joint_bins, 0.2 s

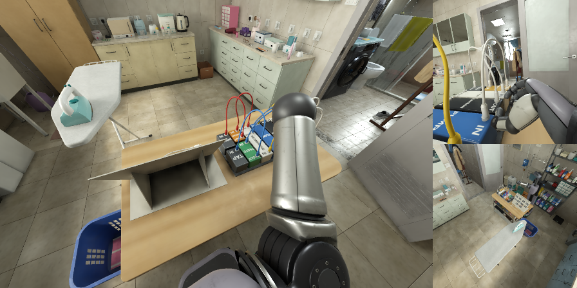R joints 122 31 -39 123 9 80 79, 347 -540 870, 83 -35 -44, -23 -93 30, 14, tips 14 21 91, 14 58 92, 5 37 62, -8 34 55. Torso joints 713. Base. Head -28 48. Camera 120 -39 1384, 59 -31 -74, -47 -88 0

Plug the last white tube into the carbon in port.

128 126 125 132 127 129 132 43 128 128 128 128 128 128 128 128 128 128 128 128 128 128 128 128 128 128
